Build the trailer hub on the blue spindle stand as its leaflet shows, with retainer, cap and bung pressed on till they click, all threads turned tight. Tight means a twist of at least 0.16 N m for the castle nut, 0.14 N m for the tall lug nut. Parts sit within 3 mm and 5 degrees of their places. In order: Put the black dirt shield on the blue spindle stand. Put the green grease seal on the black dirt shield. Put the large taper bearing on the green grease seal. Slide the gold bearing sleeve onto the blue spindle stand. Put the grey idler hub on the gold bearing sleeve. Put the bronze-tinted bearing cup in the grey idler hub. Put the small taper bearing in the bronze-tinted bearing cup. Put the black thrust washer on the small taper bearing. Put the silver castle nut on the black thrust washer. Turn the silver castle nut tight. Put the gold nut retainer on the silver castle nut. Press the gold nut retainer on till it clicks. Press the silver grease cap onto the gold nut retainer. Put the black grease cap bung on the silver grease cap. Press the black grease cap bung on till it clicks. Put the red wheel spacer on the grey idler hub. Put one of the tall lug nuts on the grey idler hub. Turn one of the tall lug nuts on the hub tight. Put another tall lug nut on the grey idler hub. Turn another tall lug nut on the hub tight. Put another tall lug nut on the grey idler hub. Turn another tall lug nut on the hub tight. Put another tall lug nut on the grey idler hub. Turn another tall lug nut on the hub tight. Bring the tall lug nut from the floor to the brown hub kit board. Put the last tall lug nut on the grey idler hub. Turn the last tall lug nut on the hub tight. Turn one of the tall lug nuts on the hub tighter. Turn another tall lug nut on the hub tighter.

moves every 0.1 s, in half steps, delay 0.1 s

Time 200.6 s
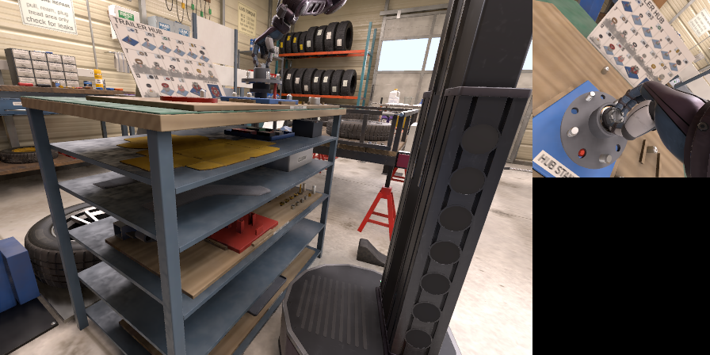C518 R496475484500600500411500546020t513523604i519557605m505554605r492536547l482535543e557410524

Rt499500500i500499500m500499500
Rt500498500i500502500m500502500
Rt501496500i500504500m500504500
Rt502491500i500510500m500510500r500500501l500500501
Rt502491500i500506500m501511500r500499505l500499503
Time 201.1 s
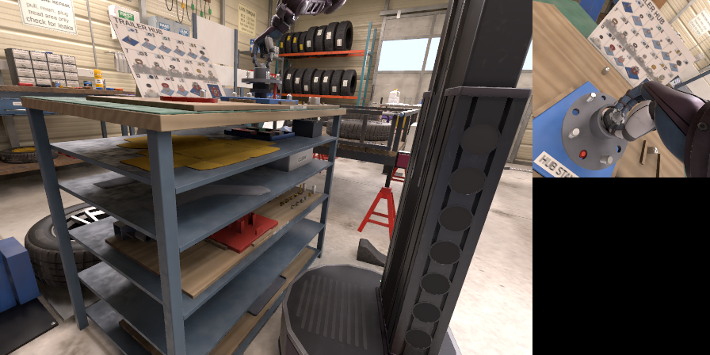C518 R496475483500600500411500546026t511520604i519559605m505557605r492536547l482535543e556410524

Rt501494500r500499504
Rt500499500m500502500l501499504
Rm500499500r500498503l501499503
Rl500499503
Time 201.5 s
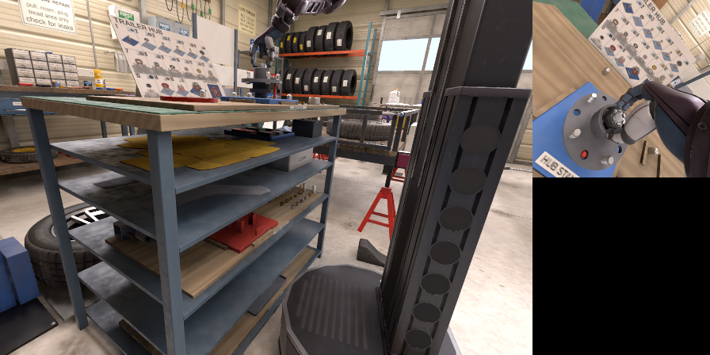C518 R496475483500600500411500546041t513512604i519566605m505567605r492534551l482533547e556410524

Rr500499502
Rr500500501
Rr500500501l500500501
R500500498502494500500
R500500498502462500500r500501502
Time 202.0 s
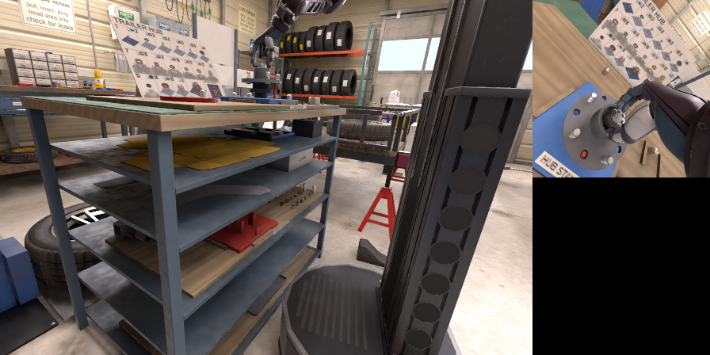C518 R496475483500600500411500545040t513513604i519566605m505566605r492533554l482533550e556410524

R500500498500426500500
R502498500500402500500
R504498499500396500500e533448519
R503498497498398500500
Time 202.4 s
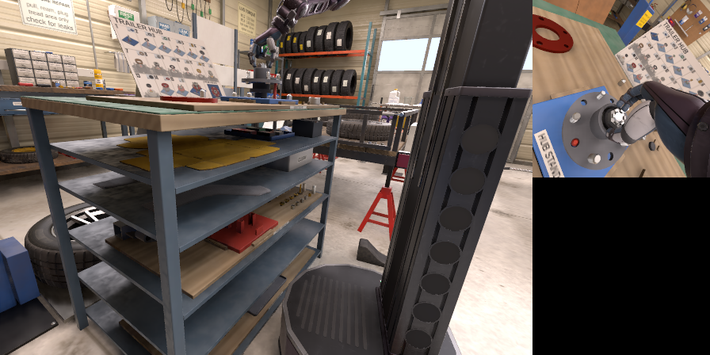C518 R496475483501600501400501501040t513513604i519566605m505566605r492534556l482533550e562406527

R499500494498400500500
R497498497498420500500
R496496499500440502500
R498496502500454500500
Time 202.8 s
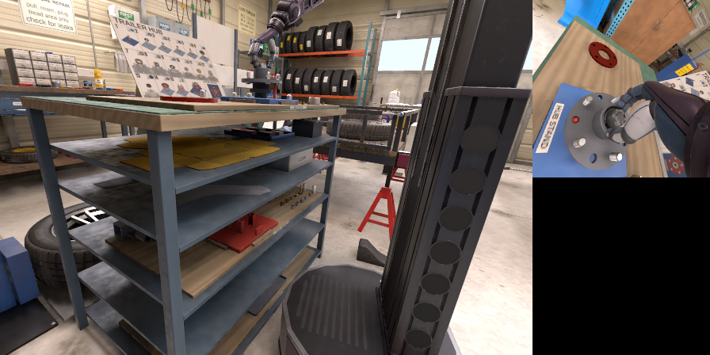C518 R496476483501600501417501445040t513513604i519565605m505566605r492534556l482533550e560395528

R498498502500460500500e483490494
R498498500502460500500t500502500i501498500m500498500
R505500497500470500500t500512500i501489500m500488500
Ri500488500
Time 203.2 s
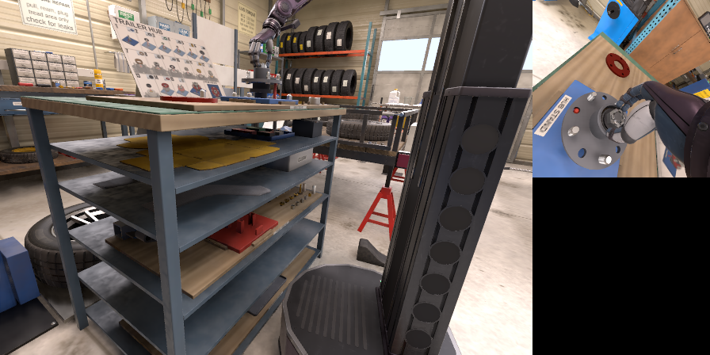C518 R495475483500600501434501425037t513514604i520564605m505564605r492534556l482533550e555390526

Ri500492500m500492500
R501500496500498500500t500507498i499497499m500497498r500500499l501500499
Rt502520493i498492497m499491496r500500497l501500498
R502500498500500500500t504532486i498486495m499486493
